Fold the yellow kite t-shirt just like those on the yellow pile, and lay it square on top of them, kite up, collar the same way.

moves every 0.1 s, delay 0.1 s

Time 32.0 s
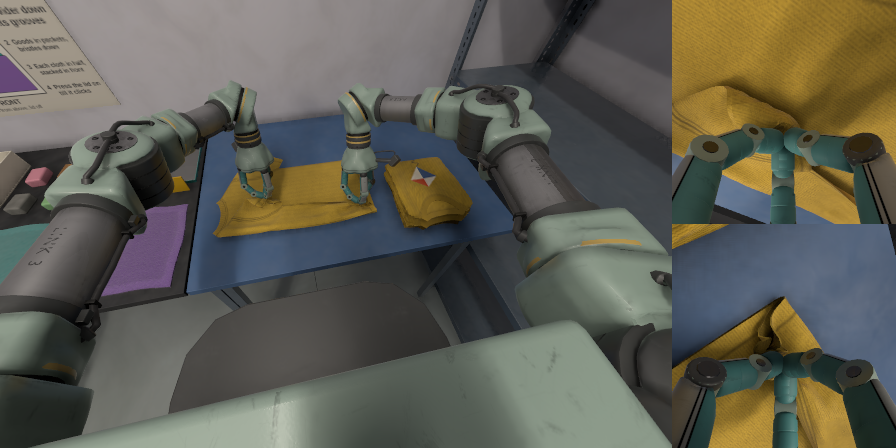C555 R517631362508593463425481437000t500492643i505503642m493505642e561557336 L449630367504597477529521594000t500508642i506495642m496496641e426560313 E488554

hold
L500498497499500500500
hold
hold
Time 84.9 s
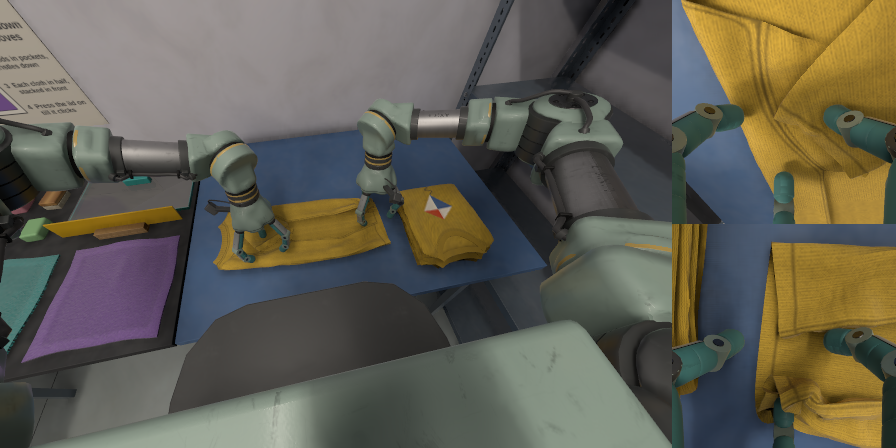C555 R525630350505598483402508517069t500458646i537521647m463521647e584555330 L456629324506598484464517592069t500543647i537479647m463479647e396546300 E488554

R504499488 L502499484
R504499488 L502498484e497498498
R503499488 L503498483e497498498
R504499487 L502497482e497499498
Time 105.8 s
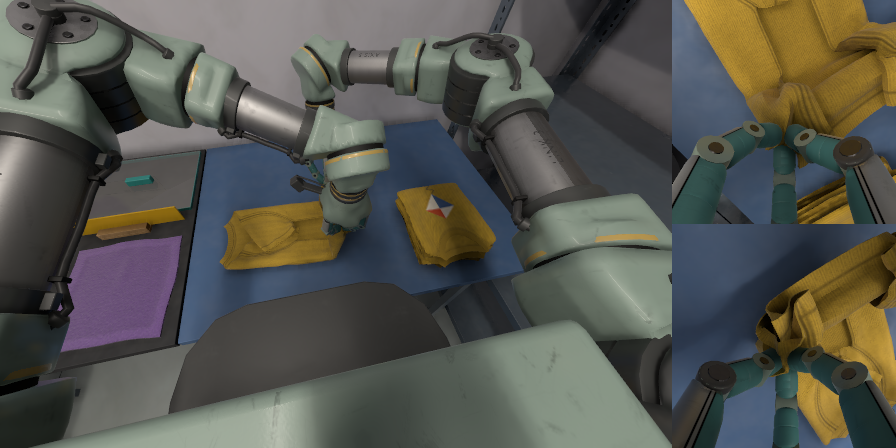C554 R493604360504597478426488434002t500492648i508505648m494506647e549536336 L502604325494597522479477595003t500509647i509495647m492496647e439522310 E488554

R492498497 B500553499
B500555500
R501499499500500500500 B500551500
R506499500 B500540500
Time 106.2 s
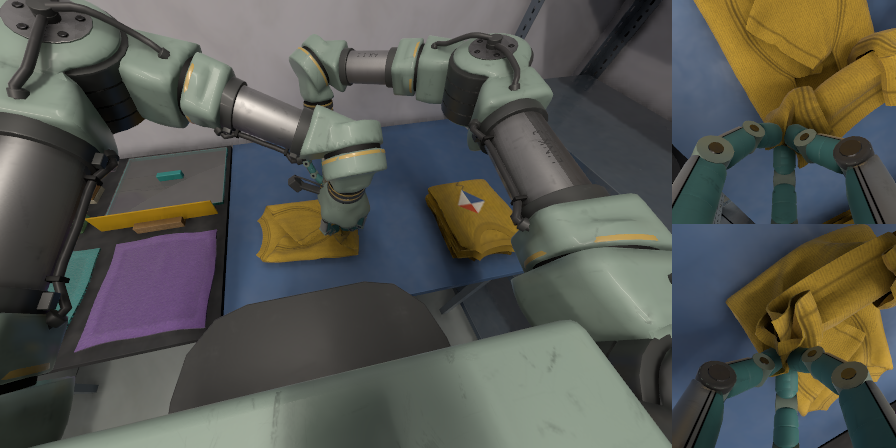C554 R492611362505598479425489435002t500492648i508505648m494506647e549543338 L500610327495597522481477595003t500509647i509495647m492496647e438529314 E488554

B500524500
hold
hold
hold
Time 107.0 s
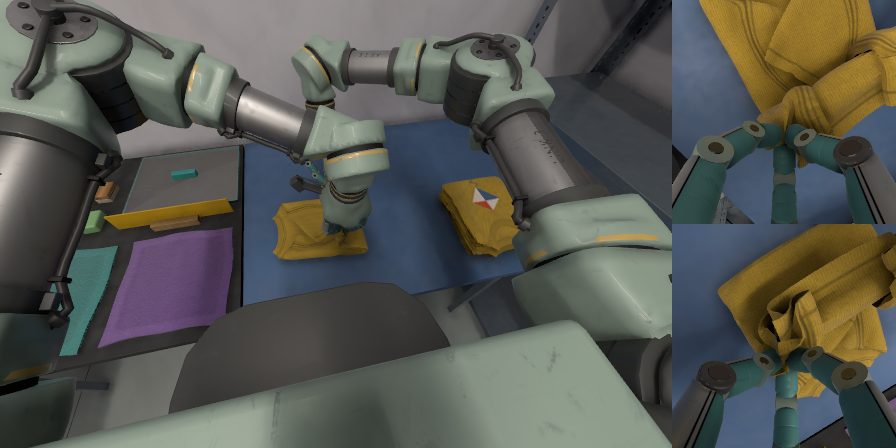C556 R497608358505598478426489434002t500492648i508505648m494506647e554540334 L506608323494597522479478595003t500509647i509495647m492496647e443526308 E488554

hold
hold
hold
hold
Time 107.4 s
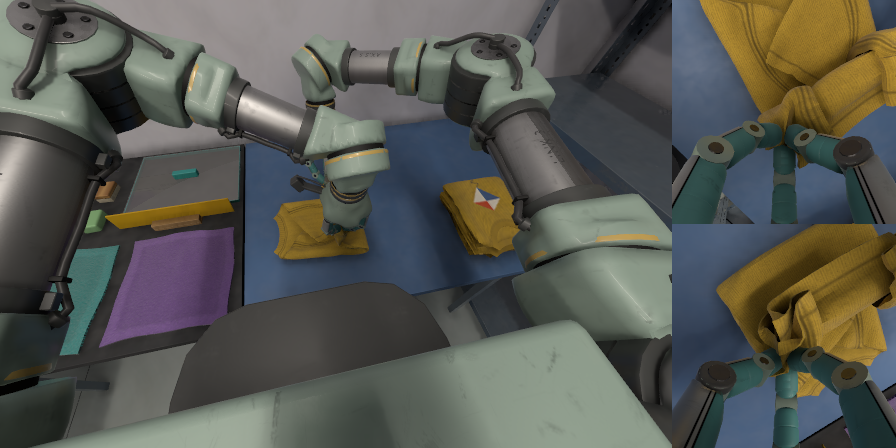C556 R498608358505598478426489434002t500492648i508505648m494506647e554540334 L506608323495597522479478595003t500509647i509495647m492496647e444526309 E488554

hold
hold
hold
hold
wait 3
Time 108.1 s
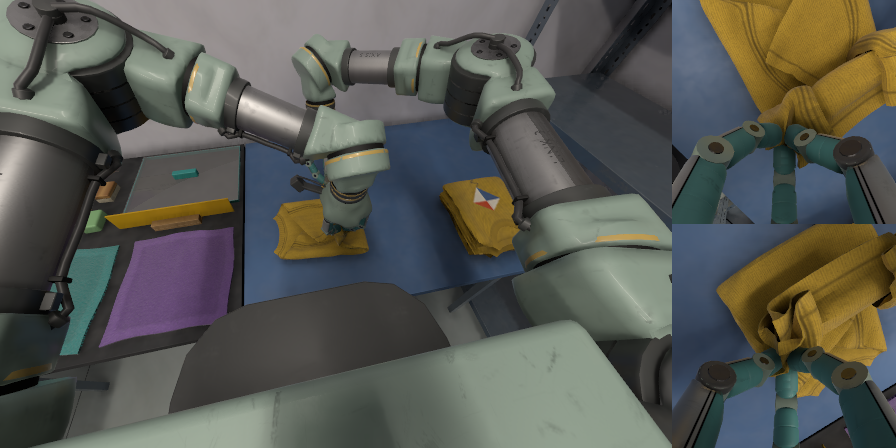C556 R498608358505598478426489434002t500492648i508505648m494506647e554540334 L506608323494597522479478595003t500509647i509495647m492496647e444526309 E488554

R498500498501500499500 L497500499500500499500
R496501498501500497500 L495501498501500497500
R494503498501500496500 L492502498501500495500
R493503499501500494500 L491503498501500494500
R492505499502500494500 L489504499501500494500
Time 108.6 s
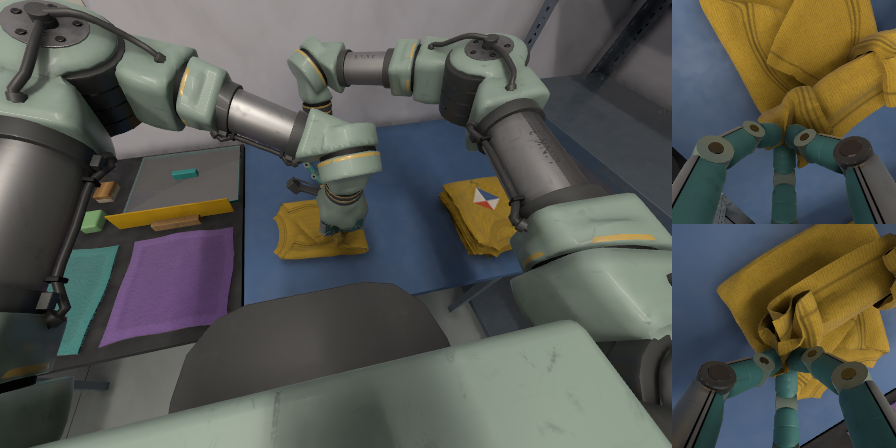C556 R497609358507598479426491434002t500492648i508505648m494506647e552540334 L505609323498597522478478595003t500509647i509495647m492496647e441527309 E488554

R492505499502500493500 L489505498501500493500
R491506498502500493500 L488506498501500493500
R491506499503500492500 L488506498501500492500
R491507499503500492500 L488506498501500492500
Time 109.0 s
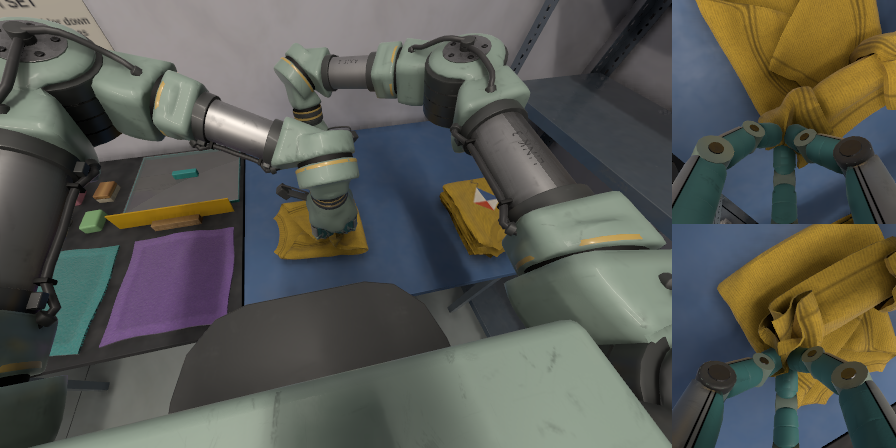C556 R494611358515597481425498434002t500492648i508505648m494506647e546540334 L502611323505597523477478595003t500509647i509495647m492496647e434530308 E488554

R491508499503500492500 L488507498501500491500
R491509498502500491500 L488508498501501491500
R492509498502500491500 L488509498502501491500
R492510499503500491500 L489510498502501491500
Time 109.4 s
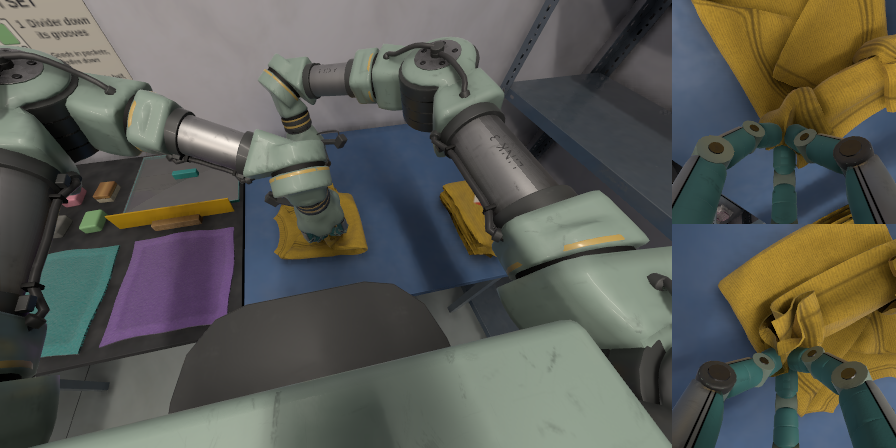C556 R492614358524596484425507434002t500492648i508505648m494506647e538541332 L499613322514596524475480595003t500509647i509495647m492496647e425535307 E488554

R493510499503500492500 L490510498502500491500
R494510499503500492500 L491511499501500491500
R495510499503499491500 L492511499501500491500
R495510499503499491500 L492511499501500491500
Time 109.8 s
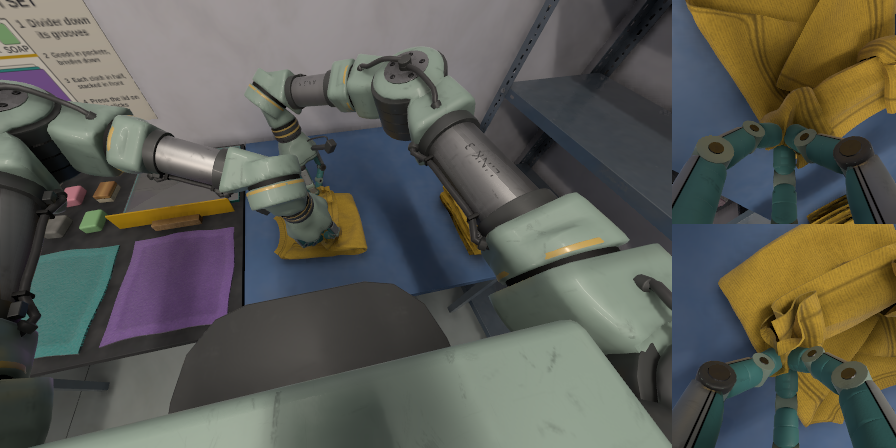C556 R490617358532594486426515434002t500491648i508505648m494506647e530543330 L496617322523594526474480594003t500509647i509495647m492496647e416542305 E488554

R496510498502500492500 L493511499501500491500
R496510498502500493500 L493510499501500492500
R497509499502500493500 L494510498501500493500
R497508499502500493500 L495510499501500493500
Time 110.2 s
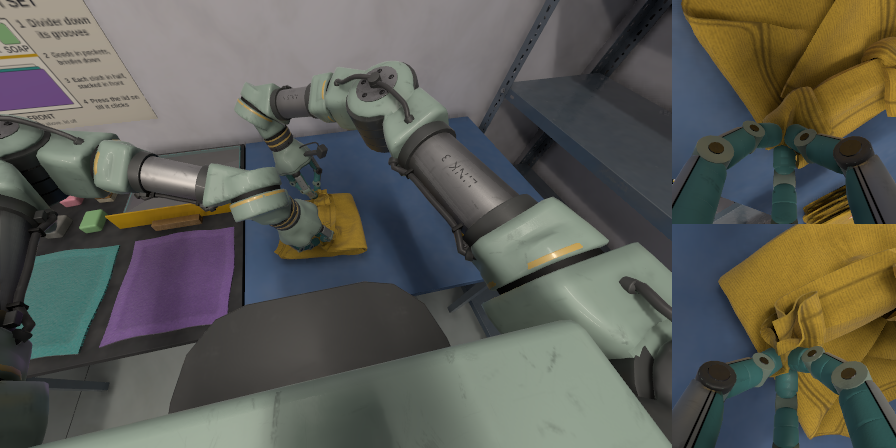C555 R486622362540591489429523434002t500491648i508505648m494506647e519547331 L491621325532591527471482594003t500509647i509495647m492496647e406550304 E488554

R498508499502500494500 L496509499502500493500
R499507498502500494500 L496508499501500494500
R499505498502500495500 L497507499501500495500
R500503498
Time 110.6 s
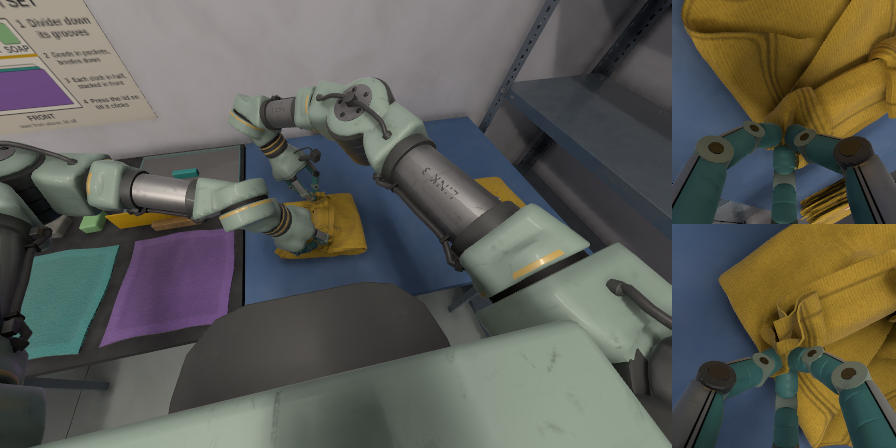C555 R485625362547588491431530434002t500491648i508505648m494506647e513551328 L490625325539588529470483594003t500509647i509495647m492496647e400556300 E488554

hold
hold
hold
hold
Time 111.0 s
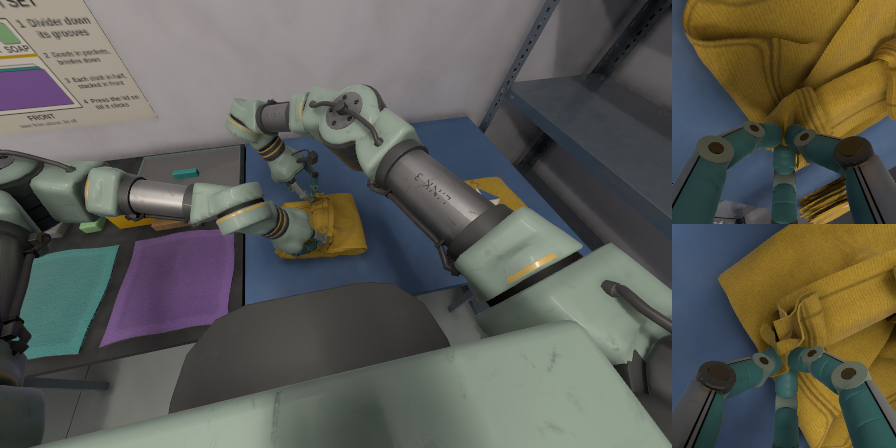C555 R485626362549587491432532435002t500491648i508505648m494506647e510553326 L490626325541587529470483594003t500509647i509495647m492496647e398558299 E488554

hold
hold
hold
R504499498 L503499499
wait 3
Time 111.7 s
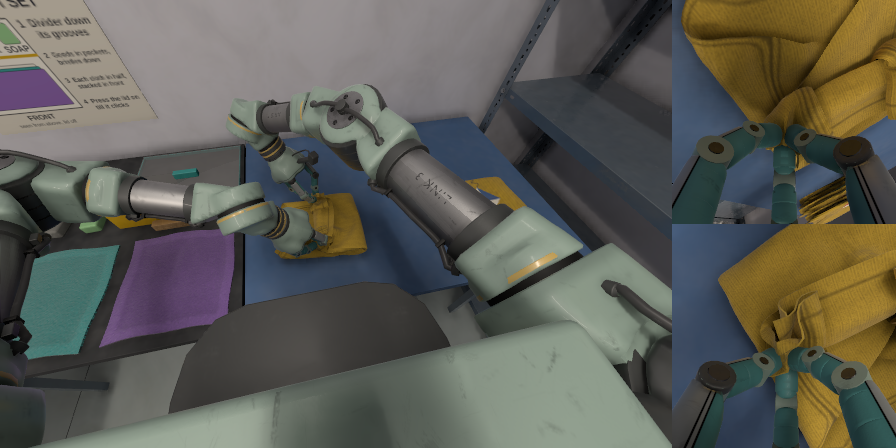C555 R485626362549587491432533435002t500491648i508505648m494506647e511553327 L490626325541587529469483594003t500509647i509495647m492496647e399558299 E488554

hold
hold
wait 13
R501499498500500501500 L500499499500500501500e500495501
R500498498499500502500 L499499499500500502500
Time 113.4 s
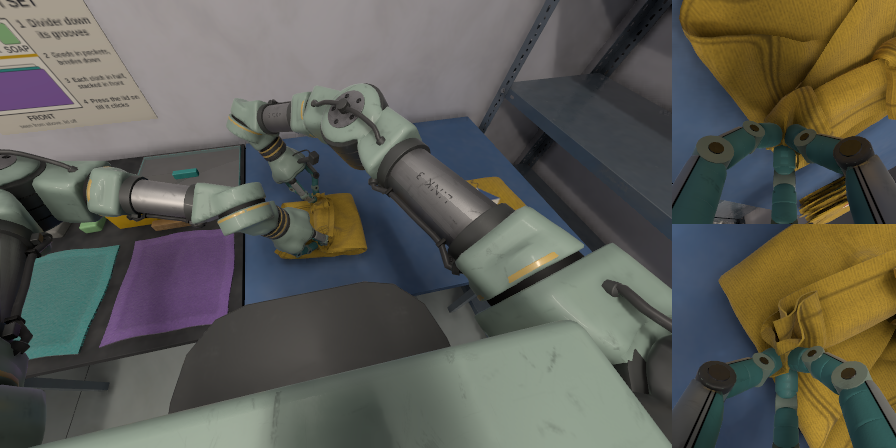C555 R485626362549587491432533435002t500491648i508505648m494506647e511552327 L490626325541587529469483594003t500509647i509495647m492496647e399558299 E488554

R498498498499500504500 L498499499499500504500
R497498498499500505500 L497499499499500505500
R496499498499500506500 L496499499499500506500
R496499498499499506500 L495499499499500506500
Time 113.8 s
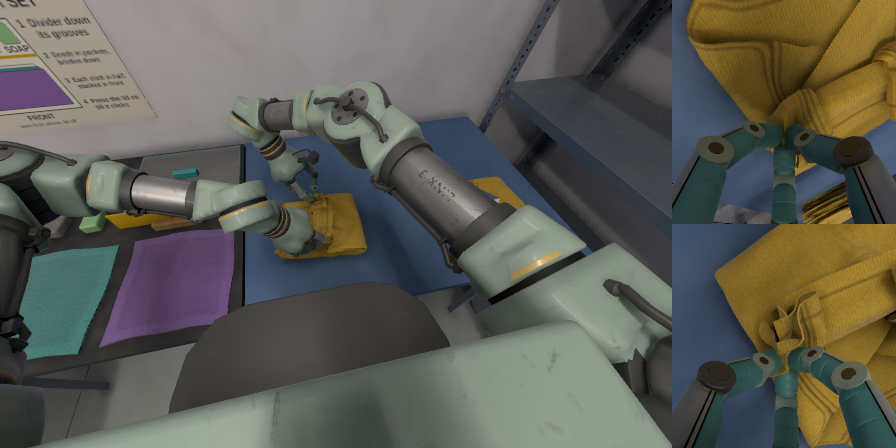C555 R484626362547588491431530434002t500491648i508505648m494506647e512552327 L489626325538588528470483594003t500509647i509495647m492496647e400556300 E488554

R496499498499500507500 L495499498499500506500
R496498497499500507500 L495499498499500506500
R496498498499500506500 L495499498499500506500
R496498497499500506500 L496499499499501506500
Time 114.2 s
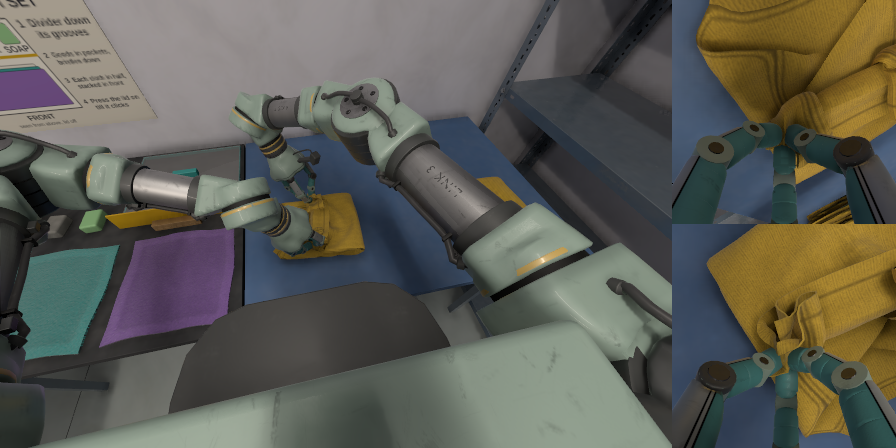C555 R482626361540591489429523434002t500491648i508505648m494506647e514552329 L487626325532591527471482594003t500509647i509495647m492496647e401553301 E488554

R496499498499500505500 L496499499499500505500
R497499498499500505500 L497499499499500505500
hold
hold
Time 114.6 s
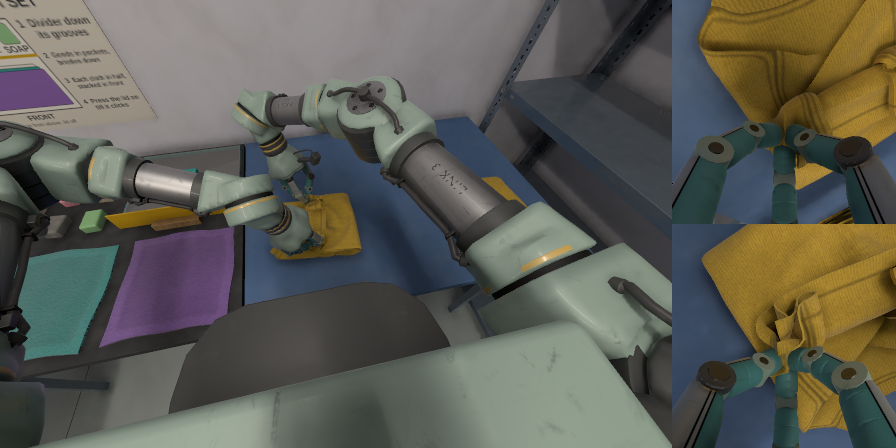C555 R480626361534593488428518434002t500491648i508505648m494506647e516551329 L485626325526593526473482594003t500509647i509495647m492496647e403550302 E488554

R501499498
hold
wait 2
R503495499500500501500 L503495499500500501500
R506491499500500502500 L506491500500500502500
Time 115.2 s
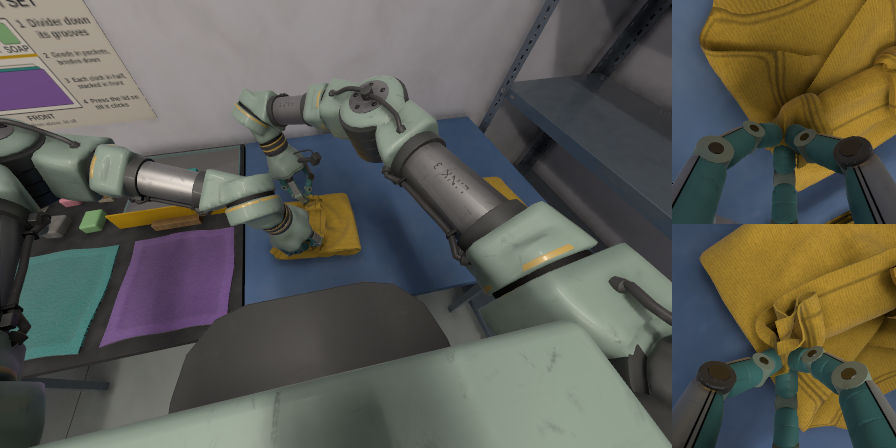C555 R480626361534593488427518434002t500491648i508505648m494506647e517551330 L485626325525593525473482594003t500509647i509495647m492496647e404550303 E488554

R508486500499500503500 L509486500499500503500
R510484500499499504500 L511483501499500504500
R511481500499499504500 L512481501499500505500
R512480500499500505500 L513479501499500505500
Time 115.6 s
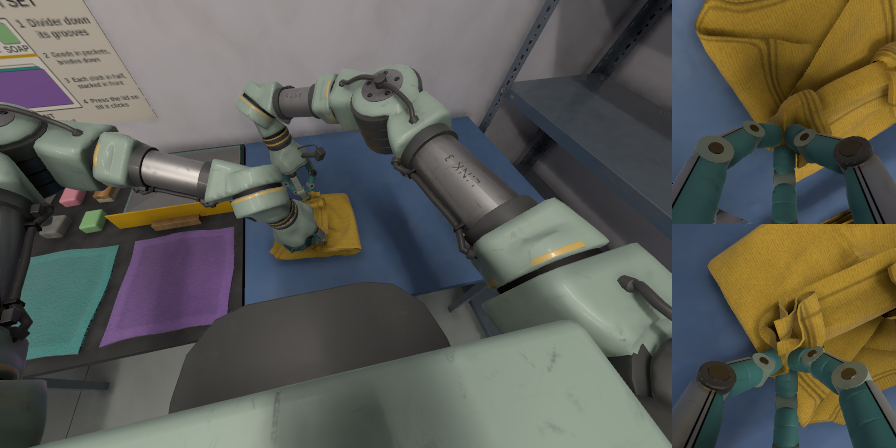C555 R482622361531594487427515433002t500491648i508505648m494506647e521549331 L487622325522594525473482595003t500509647i509495647m492496647e407547304 E488554

R512479500499500505500 L513478501499500505500
R513478501499500506500 L514477500499500505500
R513477501499500506500 L514476501499500506500e524475506
R513477501499500506500 L515476501499500506500
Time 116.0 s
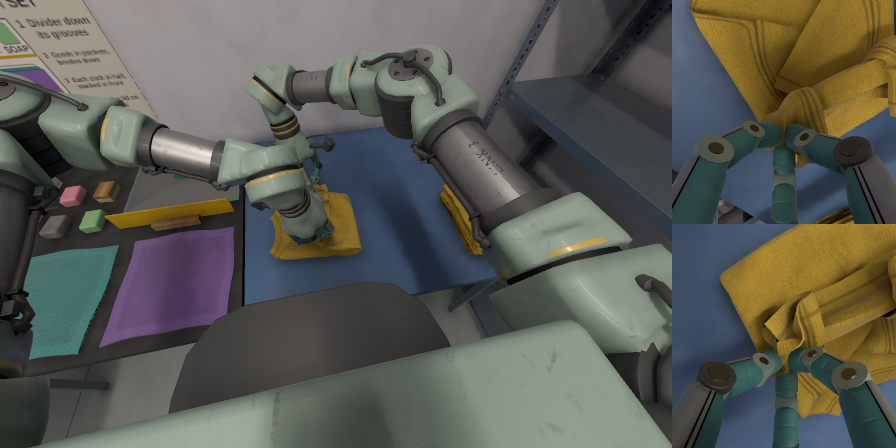C556 R488615359525596486426510433002t500491648i508505648m494506647e531543331 L493615323517596523475481595003t500509647i509495647m492496647e415539304 E488554

R513477501498500505500 L515477501499501506500
R512479500498500505500 L514478501499501505500
R511480500499500505500 L512479501499500505500
R510481500499500505500 L511480501499500504500
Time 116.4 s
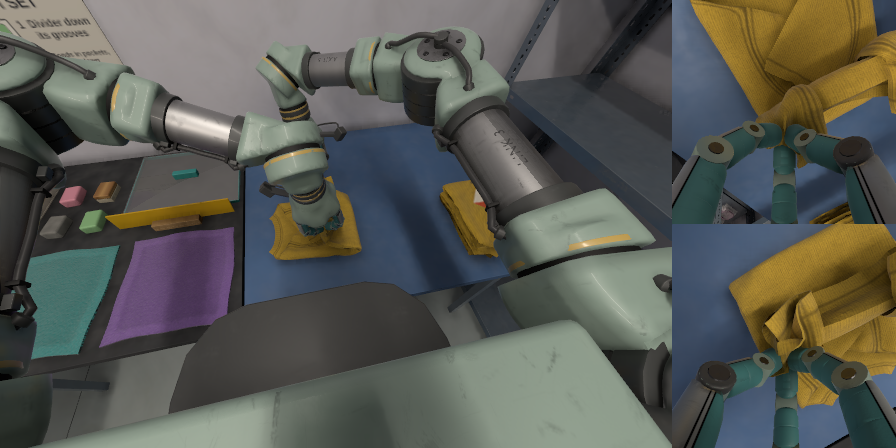C556 R491609360519597484426504433002t500492648i508505648m494506647e538539332 L497608324511597522477481595003t500509647i509495647m492496647e423532306 E488554

R509483500499500504500 L510482500499500504500
R508485500499500503500 L509485500499500503500
R503491499 L503491499
R498497498500500499500 L497497499500500500500
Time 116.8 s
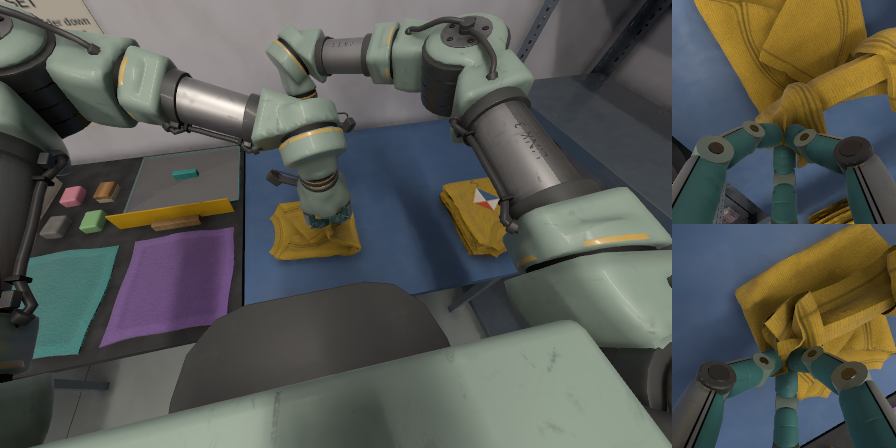C556 R494604360515597483426500433002t500492648i508505648m494506647e544535333 L500603324507598521477481596003t500509647i509495647m492496647e429527306 E488554

R493503497501500498500 L492502498501500498500
R490505497501500496500 L489505497501500496500
R489506497501500496500 L488507496501500496500
R488506496501500496500 L487507496501500496500
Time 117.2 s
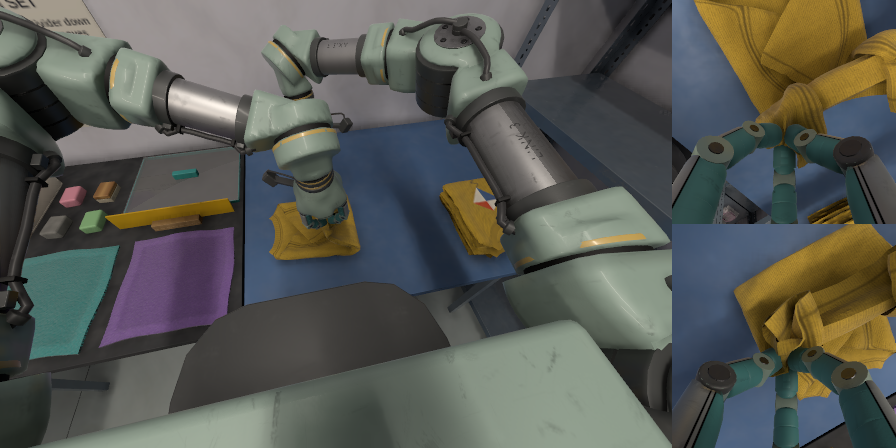C556 R492605360517597484425502433002t500492648i508505648m494506647e542536332 L498604324509597521477481595003t500509647i509495647m492496647e427527306 E488554

R488507496501500496500 L486508497501500495500
R487508496502500495500 L486509497501500495500
R487509496502500495500 L485510497501500495500
R486510496502500495500 L485510496501500495500
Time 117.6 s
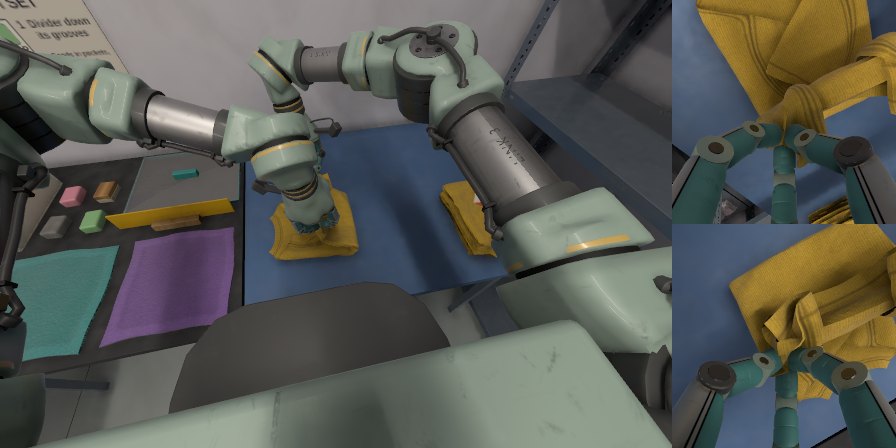C556 R488608359522596485426507433002t500492648i508505648m494506647e535537331 L494607323514596522476481595003t500509647i509495647m492496647e420531304 E488554

R487511496501500495500 L486511496501500495500
R488512496501500494500 L487512496501500494500
R489513496501500494500 L487513497501500494500
R490513497502500494500 L488514497501500494500
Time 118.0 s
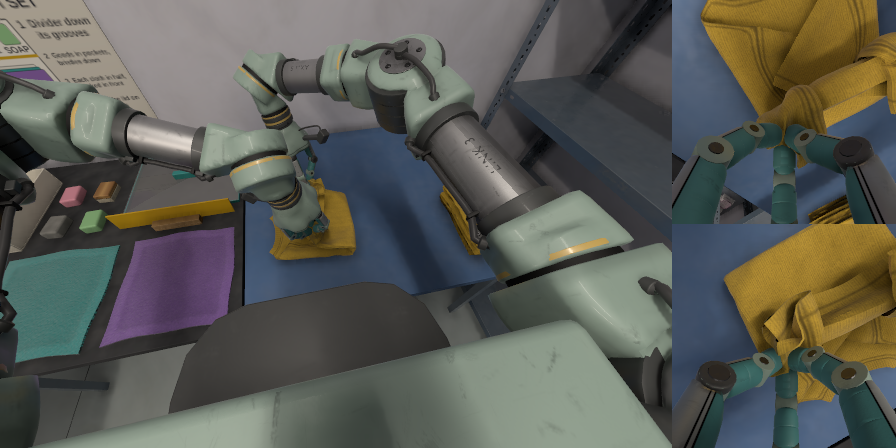C556 R484612358528595486426512433002t500491648i508505648m494506647e527540329 L490611322520595523475482595003t500509647i509495647m492496647e412535302 E488554

R491513497502499494500 L489514497502500494500
R491514497502499495500 L490515497502500495500e480517491
R493514497501500495500 L491515498501500495500
R493514497501500495500 L492515498501500495500
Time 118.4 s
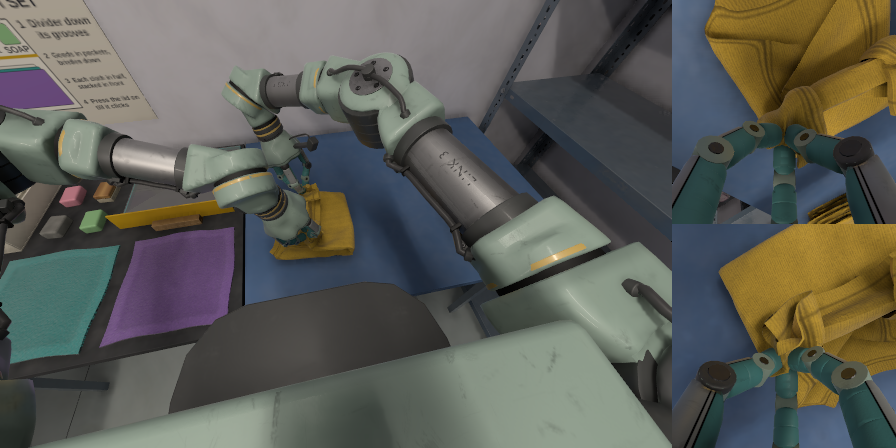C555 R479617361534593488428518433002t500491648i508505648m494506647e516545329 L484616325526593525473482595003t500509647i509495647m492496647e403542302 E488554

R494514497501500495500 L493514498501500495500
R495513497501500495500 L493514497501500495500
R496512497502500496500 L494513497501500496500
R497511498502500496500 L495512498501500496500
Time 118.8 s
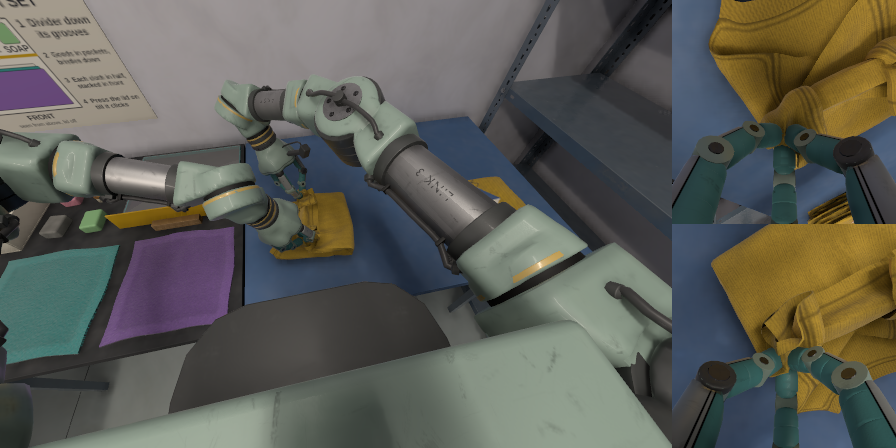C555 R476621361539591489429522433002t500491648i508505648m494506647e509550326 L482621324531591526472482594003t500509647i509495647m492496647e398548299 E488554

R498509498501500497500 L496511499501500496500
R499508497501500497500 L497509499
R500505497 L498506499
hold
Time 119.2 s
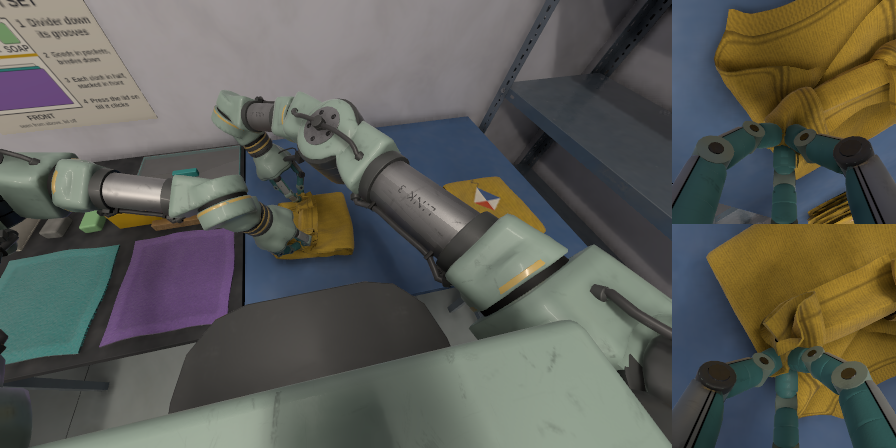C555 R475625361543590490430526434002t500491648i508505648m494506647e503555322 L480625324535590527472483594003t500509647i509495647m492496647e394553296 E488554

hold
hold
hold
R502498497
Rm531480472 Lt500473482i468518473
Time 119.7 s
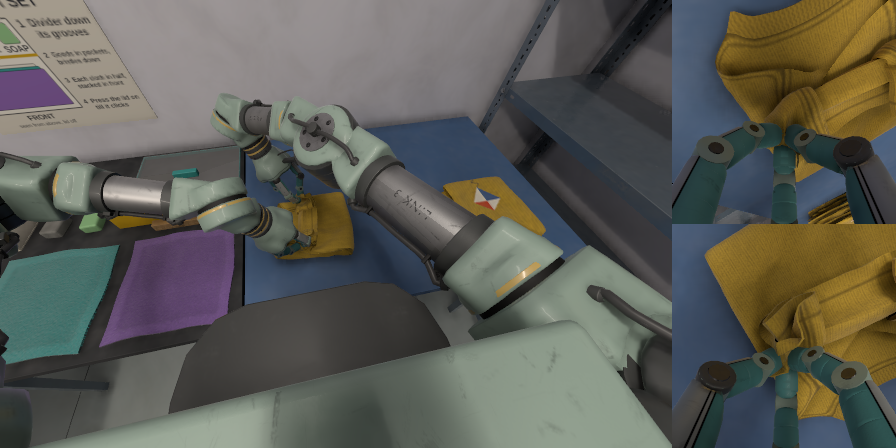C555 R475626361543590490430527434002t500491648i508505648m494506647e501556321 L480625324535590527471483594003t500509647i509495647m492496647e393554296 E488554

Rt500521486i475485479m523484481 Lt500480487i475514481m525514480
Rt500506494i491494492m507494493 Lt500495495i491505493m509505493
Rt500495498i503502498m495501499 Lt500505499i503498499m497498499
Rt500494499i505503499m493502500 Lt500507500i504497500m495496500
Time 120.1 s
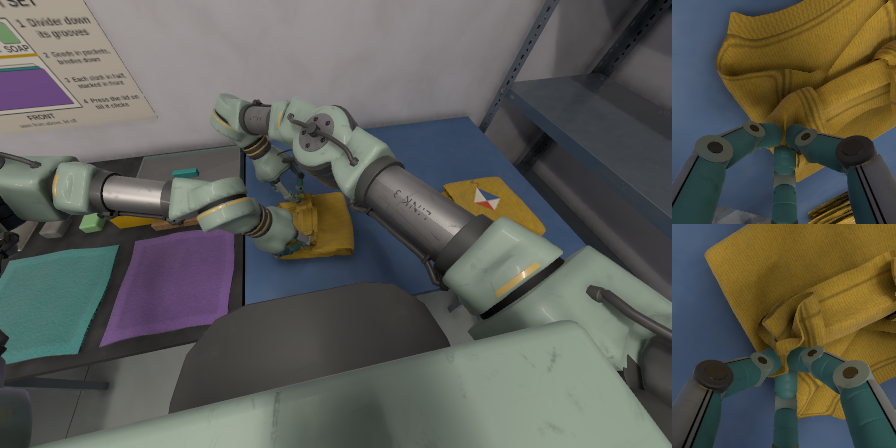C555 R475625361543590490430527434003t500490647i509505647m493506646e501556320 L480625324535590527471483594004t500510646i510495646m491496646e393554296 E488554

Rt500494500i505504500m492503501 Lt500506500i504496501m494496500
Ri504502501m495502502 Li503498501m496497500
Rt500499501i501501501m499501501 Lt500501500i501499500m499499500
Rt500499500i502501500m499501500 Lt500501500i502499500m499499500
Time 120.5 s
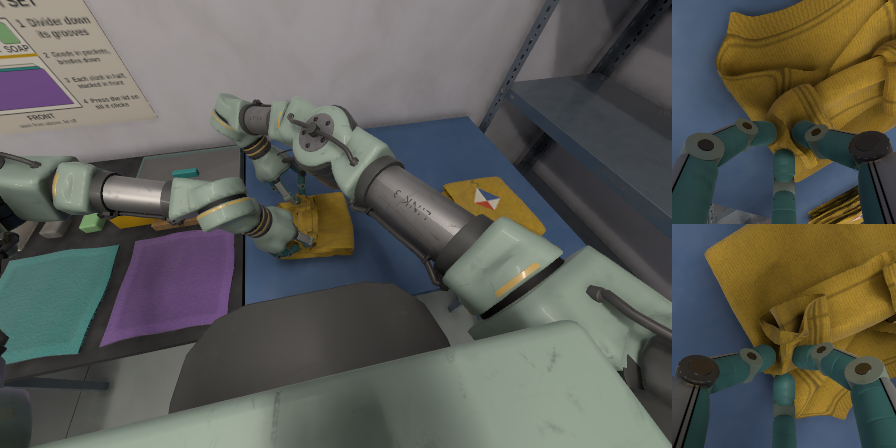C555 R475625361543590490430527434017t500484646i514508646m486508647e501556320 L480625324535590527471483594016t500516646i513492646m486492646e393554296 E488554

Rt500499500
Rt500497500i503501500m497501500 Lt500503500i503498500m497498500
hold
Rt500496500i503502500m496502500 Lt500504500i504498500m496498500
R503498498499500501500 L501498499500499501500
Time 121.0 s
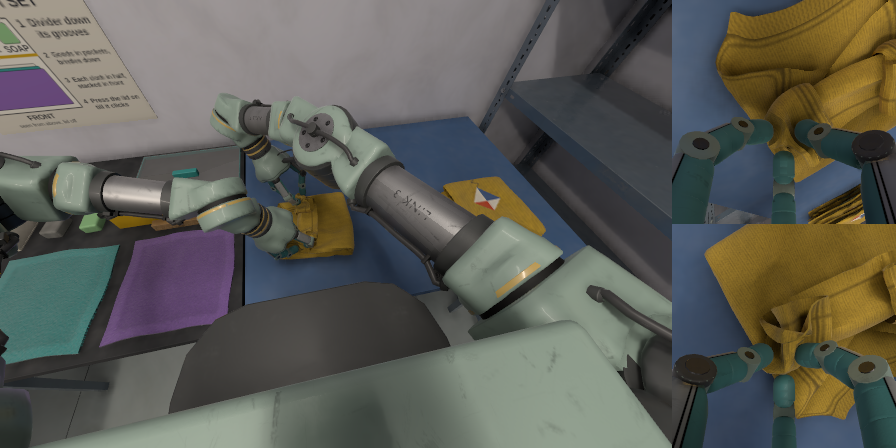C555 R475625361543590490430527434022t500481647i516509646m484509647e501556320 L480625324535590527471483594021t500519646i516490646m484490646e393554296 E488554

R503497498499499502500t500496500i503502500m497502500 L502497498500499502500t500504500i504498500m496498500
R504496498499499504500i503502500m497502500 L502496498499499503500
R504494499499498506500t500496500i504502500m496502500 L503495497499499504500t500504500i503498500m497498500
R504494499498498507500 L503495497498498506500
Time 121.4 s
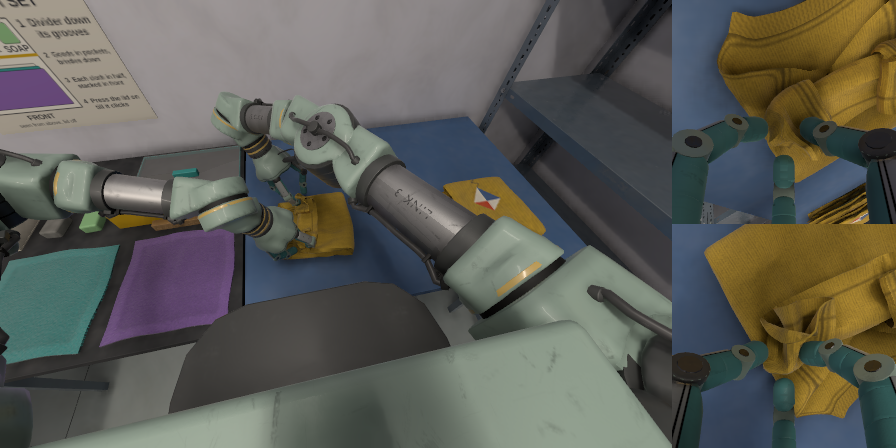C555 R475625361542590490430525433030t500477647i519511646m480511646e502556321 L480625324533590527471483594030t500523646i520488646m480488646e394553296 E488554

R503493499498498507500t500496500i504502500m497502500 L503494497498498506500t500504500i503498500m497498500
R503493499498498508500 L502494497498497507500
R503492500498498508500t500496500i504502500m497502500 L502493497498497507500t500504500i504498500m496498500
R503493500497498508500 L503493497498497508500
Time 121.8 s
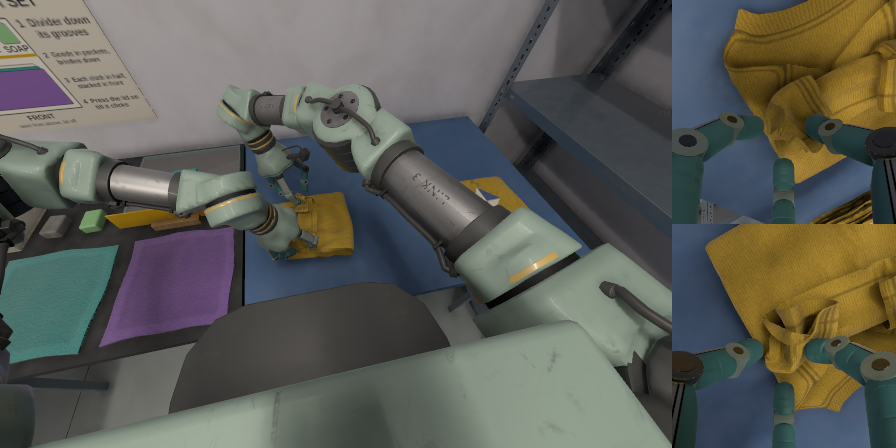C555 R475624361535593489430518431038t500473647i523513646m477513646e509552326 L480624323527593526470483594038t500527646i523486646m477486646e398549299 E488554

R503493500497498508500t500496500i503502500m496502500 L503493497498498508500t500504500i504498500m496498500
R503493500497498508500 L503493497498498507500e519484509
R503493500498498508500t500496500i503502500m496502500 L503494497498498507500t500504500i503498500m496498500e516485508
R503493500498498508500 L503494497498498506500
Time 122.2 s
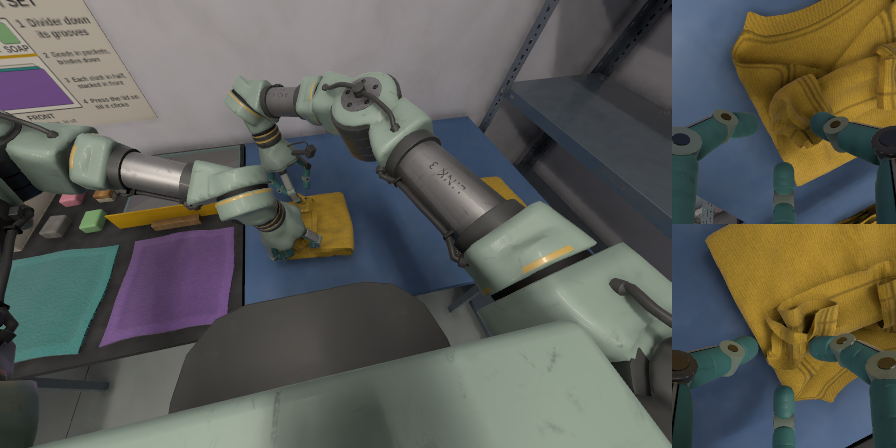C555 R475622362528595487430511429046t500469647i527515646m474515646e515549329 L480622323520595524469483593046t500531646i527485646m474485646e403545302 E488554

R502494500498498507500t500497500i504502500m496502500 L503495497498498506500t500503500i504498500m497498500
R502494500498499506500t500498500 L502495498499498505500
R502495499499499505500 L502496498499498504500i502499500
hold
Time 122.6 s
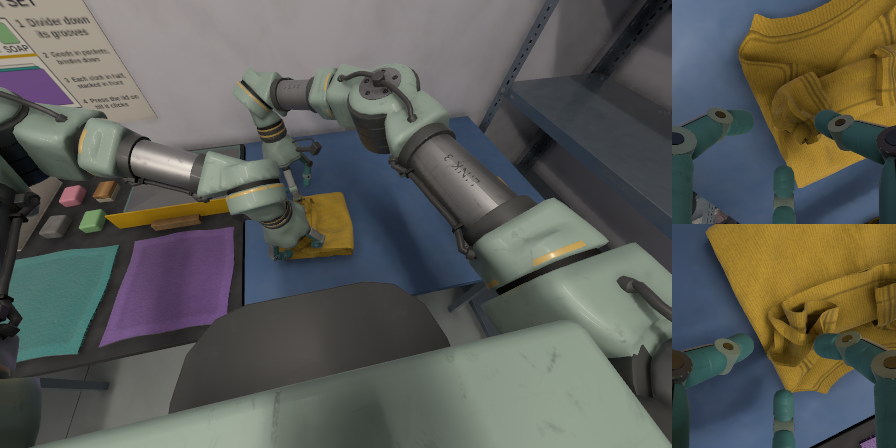C556 R477620359521597485431504428054t500465647i530517646m470517647e522547328 L483620319513597522468483593054t500535646i530483646m470483646e410540302 E488554

L501497499
hold
L501498499
hold
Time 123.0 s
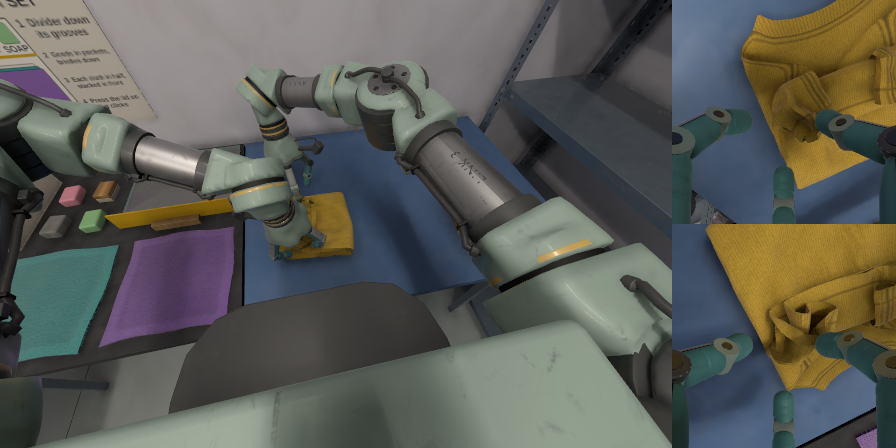C556 R478619359517597484431501427056t500464647i531518647m468518647e524547329 L483619319510597522467482593055t500536646i531482646m469482646e411539302 E488554

hold
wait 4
R502499499500496502500e503506501 L501499499500497502500t500501500m499500500
R503499499500493504500t500499500m500501500 L502499500500494503500i501499500m499499500
R504499500500490507500 L503499500499490504500t500501500
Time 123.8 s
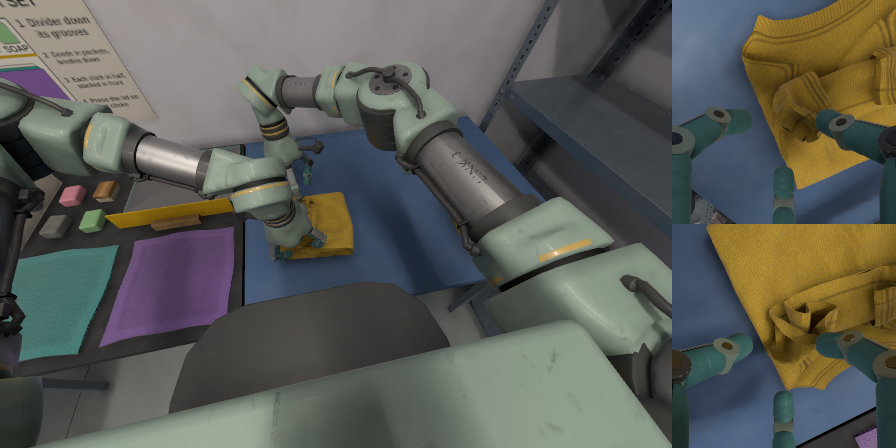C555 R475620362517597485433500426056t500464647i531518647m468518647e522548332 L481620322509597522466482592056t500536646i531482646m469482646e410540305 E488554

R505499500501488508500t500499500i501501500m499501500 L504499500499489504500t500501500m499499500
R505499500501487508500t500499500 L505498500499488504500
R505499499501486509500t500499500i501501500 L505498500499487504500t500501500i501500500m499500500
R505499499501486509500 L505498500499486505500
